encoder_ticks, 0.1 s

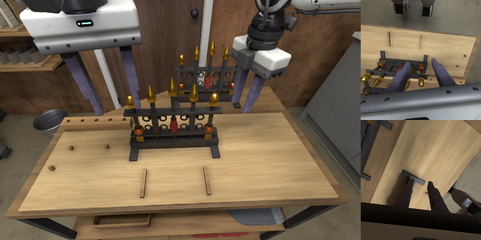R joints 123 32 -122 87 -62 80 113, 510 -200 220, 0 -1 -100, -93 -36 0, 39. L joints 114 30 -84 100 -67 103 -93, 407 105 317, 2 0 -100, -23 97 0, 60. Torso joints 361. Base. Head -3 46. Camera 150 -4 531, 70 -4 -72, -5 -100 0
3443,2413,658,3036,1341,2958,3334,39,3344,2389,1087,3184,1285,3217,988,60,361,0,0,2048,2014,2570

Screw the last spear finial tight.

3443,2412,657,3036,1340,2958,3335,39,3346,2398,1093,3200,1297,3224,999,60,361,0,0,2048,2015,2570
